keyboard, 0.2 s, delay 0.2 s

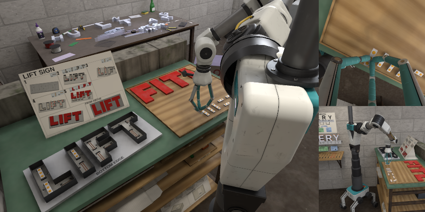R 169 628 801, 0 100 0, 81 0 59, 4, tips 0 -11 198, 4 6 198, -6 4 197. Base. Camera 1549, -2 60 80, 100 3 0

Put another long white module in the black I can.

> a26 r4 s16 x4
